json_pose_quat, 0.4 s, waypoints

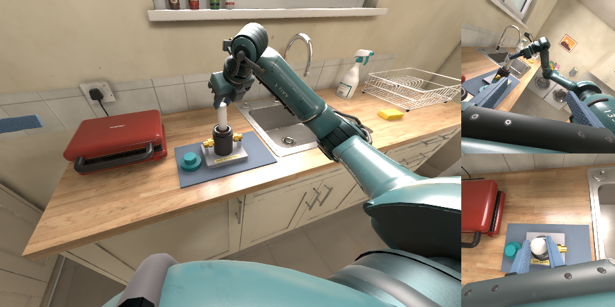R 577 -188 226, 56 12 -82, 21 -98 0, 28. L 399 184 336, 11 -99 -7, -92 -13 36, 110. Camera 107 -31 461, 69 -27 -67, -37 -93 0
{"right": {"position": [0.577, -0.188, 0.226], "rotation": [0.032, -0.948, -0.101, -0.299], "gripper": 0.028}, "left": {"position": [0.399, 0.184, 0.336], "rotation": [0.542, 0.626, -0.378, 0.414], "gripper": 0.110}}

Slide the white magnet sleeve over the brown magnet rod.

{"right": {"position": [0.577, -0.188, 0.172], "gripper": 0.018}, "left": {"position": [0.399, 0.183, 0.336]}}
